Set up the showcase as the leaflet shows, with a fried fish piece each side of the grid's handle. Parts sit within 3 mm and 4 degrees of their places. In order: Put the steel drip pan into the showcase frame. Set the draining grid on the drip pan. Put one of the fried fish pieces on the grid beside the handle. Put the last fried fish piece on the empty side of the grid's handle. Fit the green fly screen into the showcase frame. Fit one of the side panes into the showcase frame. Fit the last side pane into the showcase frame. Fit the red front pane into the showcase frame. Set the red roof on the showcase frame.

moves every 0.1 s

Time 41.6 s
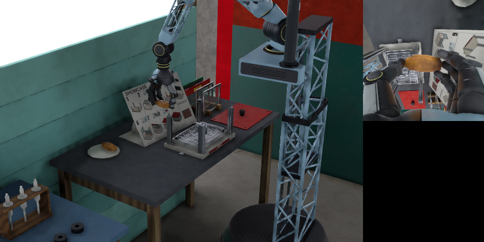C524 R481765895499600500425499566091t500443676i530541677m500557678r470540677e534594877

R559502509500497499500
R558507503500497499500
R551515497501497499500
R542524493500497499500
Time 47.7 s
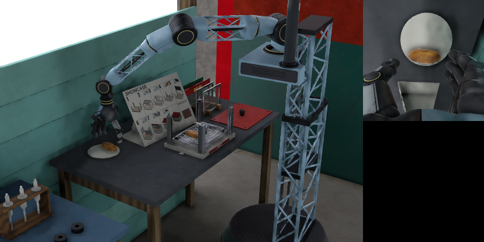C524 R410807879501600501424500565118t500428676i530569678m500570678r470569678e502668873

hold
hold
hold
hold
R500506501499501500500
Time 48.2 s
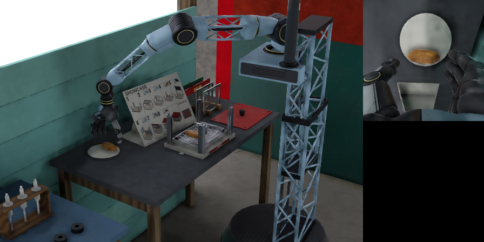C524 R410807879500600501424499565118t500428676i530569678m500570678r470569678e502668874

R499513501499502500500t500501500i500499500m500498500r500499500
R499520501500502500500t500505500i500496500m500495500r500496500
R500521500
R501517501t500501500i500500499m500499500r500500499
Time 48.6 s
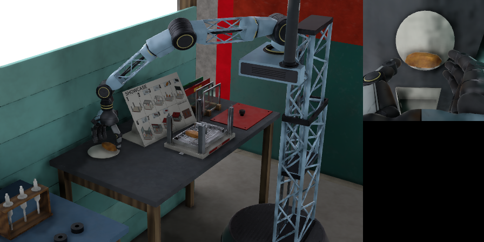C524 R410814880500600500425500567112t500431676i530567678m500566678r470567678e502675875

R500511501t500503500i500499500m500498500r500499500
R500506501t500501500i500498500m500497500r500498500
R500503500t500504500i500493500m500493500r500493500
Rt500507500i500491500m500491500r500491500
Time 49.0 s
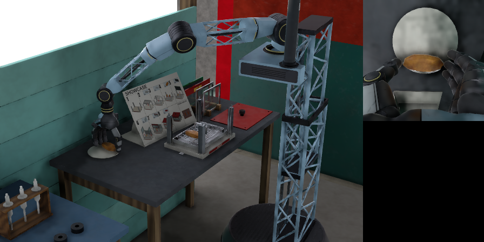C524 R409818880500600500425500567107t500433676i530564678m500563678r470564678e501678876

Rt500510500i500489500m500489500r500489500
Rt500510500i500489500m500489500r500489500
Rt500496500i500495500m500500501r500495500
Ri500495500m500501500r500495500
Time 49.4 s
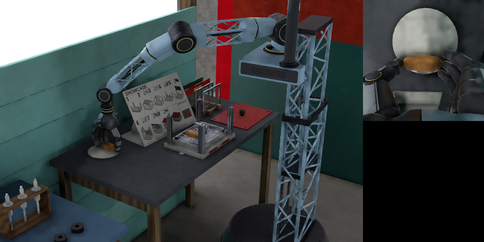C524 R409818880500600500425500567095t500438676i530553678m500557678r470553678e501678876

Rt500501500i500499500m500498500r500499500
Rt500507500i500498500m500495499r500498500
Rt500514500i500495500m500491500r500495500
R501498500i500494500r500494500
R501489500t500512500i500494500m500490500r500494500
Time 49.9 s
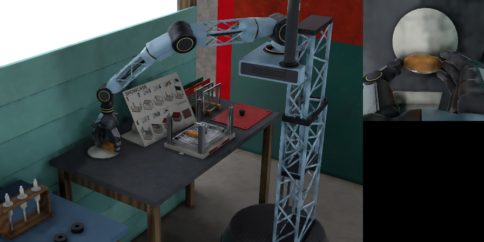C524 R409818880500600500425500567094t500439676i530549678m500557678r470549678e501677876

R502477500i500496500m500487500r500496500e502480493
R509464498i500497500r500497500
R518455496t500510500i500497500m500485500r500497500
R527452494
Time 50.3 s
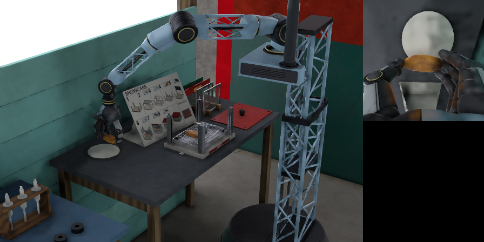C524 R413804879499600500425499567092t500442676i530544678m500557678r470544678e504662871

R535454495
R540457496
R544459498
R547463500e525447489
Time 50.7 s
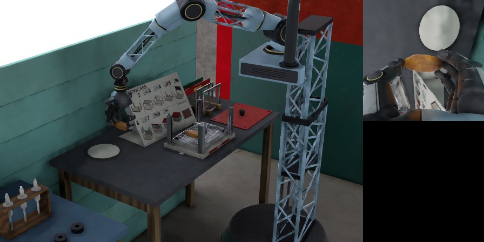C524 R429786877498600500426499567091t500442676i530543678m500557678r470543678e512635867

R550466503
R552470505
R553473509
R555477512
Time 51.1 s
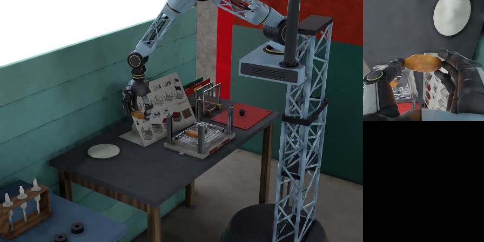C524 R451772880498600500426499567091t500442676i530542678m500557678r470543678e524613866

R556481515
R556486517
R556489520
R555494522
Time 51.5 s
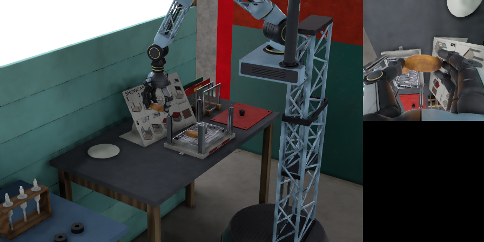C524 R472766886498600500426499567091t500442676i530542678m500557678r470543678e533597873

R555498524
R554503526500499498500
R553507526500497498500
R547510524500496499500e498493529
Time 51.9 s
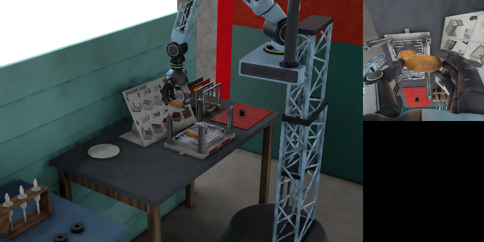C524 R498767898499600500424500565091t500442676i530542678m500557678r470543678e536589886

R541511521500497499500
R537512519500497499500
R533514518500497499500
R531516517500497500500
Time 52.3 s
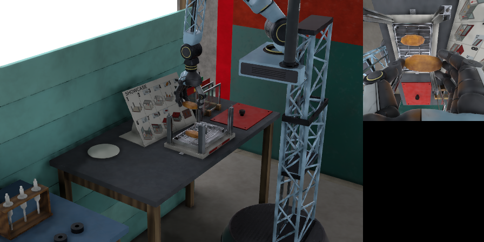C524 R514772907500600500421500561091t500442676i530542678m500557678r470543678e533589901

R530518515500497500500
R530523515500497499500e482520547
R529527515e479528544
R527533513499498500500e475536541
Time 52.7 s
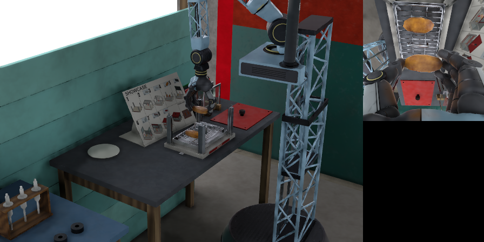C524 R526782914500600501419500558091t500442676i530542678m500557678r470543678e525598920

R522540510e470546534
R516543506e470550524
R508536504
R504525501
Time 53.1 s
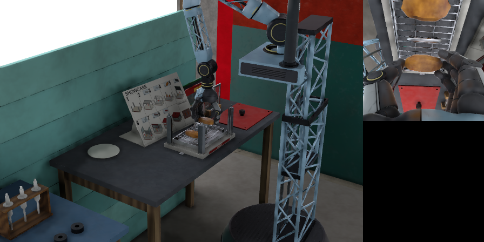C524 R533799917500600500418500557091t500442676i530542678m500557678r470543678e513617931

R502512500
hold
hold
hold
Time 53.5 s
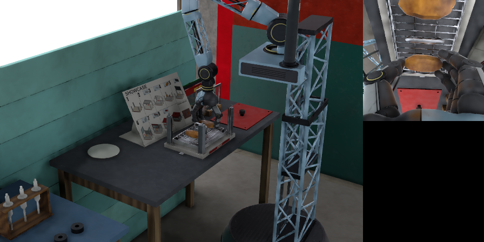C524 R534803917500600500418500557091t500442676i530542678m500557678r470543678e511621932

R500502500
R500505500
R500506499501499500500
R500505499
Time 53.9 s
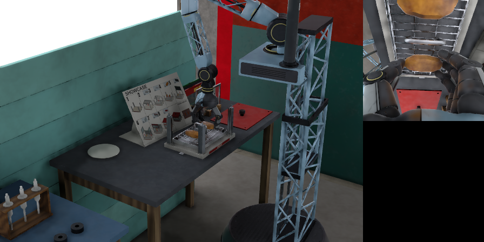C524 R534805916500600501417500556091t500442676i530542678m500557678r470543678e510623932

R500504500500500500500
R500504501t500507500m500489500
Rt500502500m500496500
R500500500t500499500m500501500
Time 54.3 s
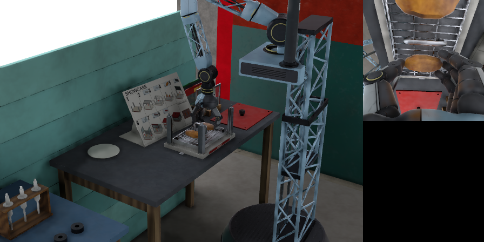C524 R534806917500600500418500557092t500442676i530542678m500557678r470543678e509624932

Ri500501500r500501500
Rt500499500i500502500r500502500
Rt500499500m500501500
Rt500497500i500504500m500503500r500504500
Rt500493500i500509500m500507500r500509500
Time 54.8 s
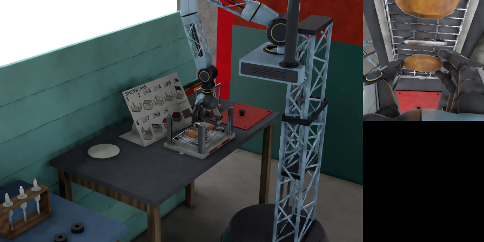C524 R534806917500600500418500557097t500439676i530544678m500560678r470544678e509624932

Rt500490500i500515500m500510500r500515500
Rt500489500i500520500m500511500r500520500
Rt500489500i500518500m500510500r500518500
Rt500494500i500513500m500506500
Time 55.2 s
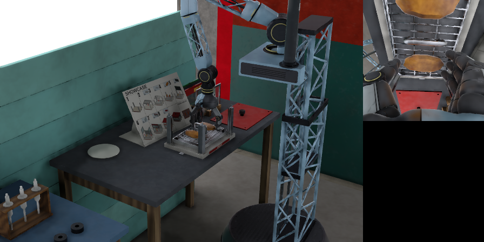C524 R534806917500600500418500557117t500430676i530561678m500570679r470561678e509624932

Ri500506500m500502500
R500497500t500501500m500499500
R500492500t500502500m500498500
R500486500t500508500i500498500m500499500r500498500
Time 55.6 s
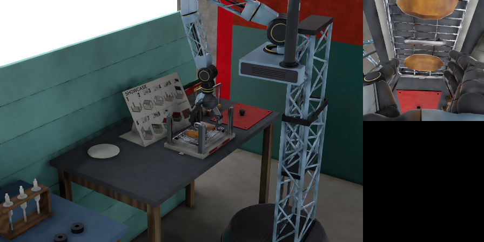C524 R534804917500600500418500557122t500427676i530569678m500573679r470569678e510623932

R501478500t500510500i500494500m500496500r500494500
R501471500t500511500i500491500m500493500r500491500
R499464500i500489500m500490500r500489500
R499460501t500505500i500489500m500489500r500489500
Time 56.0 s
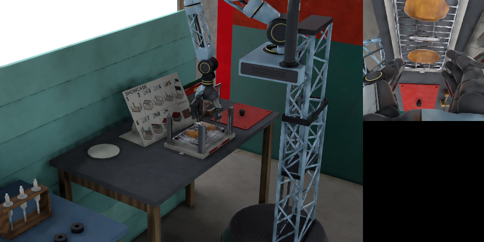C524 R534792917500600500418500557106t500438676i530561678m500567679r470561678e517609929

R498459502t500504500i500489500m500489500r500488500
R496461504t500505500i500489500m500489500r500488500
R494465507t500506500i500488500m500489500r500488500
R494470510t500507500i500488500m500489500r500488500
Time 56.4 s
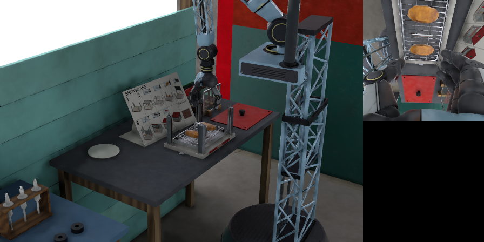C524 R532776918500600500418500557088t500442676i530548678m500553678r470547678e532591923

R495476514t500508500i500488500m500489500r500488500
R496481520t500509500i500488500m500488500r500488500
R497485527t500510500i500488500m500488500r500488500
R498488533t500511500i500488500m500488500r500488500
